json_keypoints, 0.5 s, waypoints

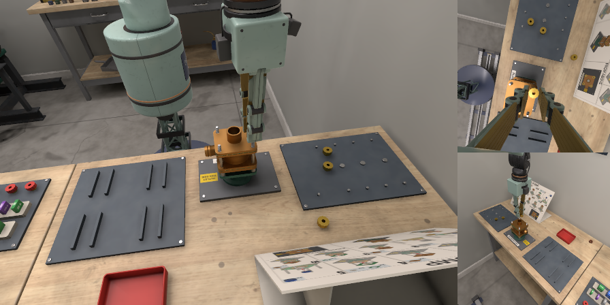R 315 -654 197, 0 0 -100, 8 -100 0, 26. Camera 234 -1087 563, 4 70 -71, 99 -12 -7
{"arm": {"points": [315.0, -653.4, 316.7, 313.0, -631.2, 196.6, 316.7, -676.7, 196.8]}}

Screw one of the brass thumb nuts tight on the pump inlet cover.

{"arm": {"points": [314.9, -653.7, 308.4, 313.3, -636.1, 188.3, 316.2, -672.0, 188.5]}}
